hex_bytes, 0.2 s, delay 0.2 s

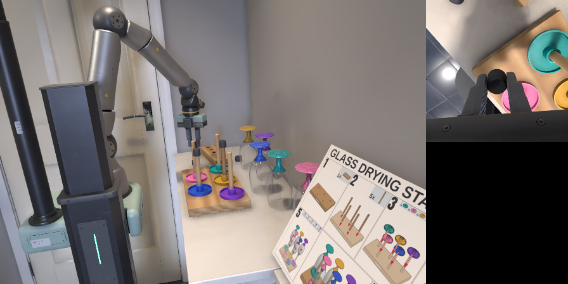R -102 351 1187, 1 100 1, 93 0 -36, 24. Base. Camera 489, -2 28 96, 100 8 0

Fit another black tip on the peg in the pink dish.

68D8A9636800800800FFE800800800
